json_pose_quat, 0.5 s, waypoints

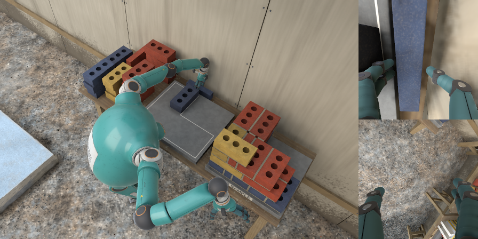R 308 -596 467, 26 -26 -93, 85 -39 35, 126, tips 0 -75 146, 12 74 147, -12 74 147. L 616 478 64, 0 1 -100, 81 59 0, 61, tips 0 24 145, 12 -54 147, -12 -54 147. Base. Camera -59 -910 1704, 21 56 -80, 95 -30 4
{"right": {"position": [0.308, -0.596, 0.467], "rotation": [0.181, 0.833, 0.521, 0.043], "gripper": 0.126, "thumb": [0.000, -0.075, 0.146], "index": [0.012, 0.074, 0.147], "middle": [-0.012, 0.074, 0.147]}, "left": {"position": [0.616, 0.478, 0.064], "rotation": [0.002, -0.453, -0.892, -0.002], "gripper": 0.061, "thumb": [0.000, 0.024, 0.145], "index": [0.012, -0.054, 0.147], "middle": [-0.012, -0.054, 0.147]}, "base": [0.000, 0.000, 0.000]}

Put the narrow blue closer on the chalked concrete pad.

{"left": {"position": [0.616, 0.478, 0.059], "rotation": [0.002, -0.453, -0.891, -0.003], "gripper": 0.029, "thumb": [0.000, 0.009, 0.145], "index": [0.012, -0.036, 0.147], "middle": [-0.012, -0.036, 0.147]}}
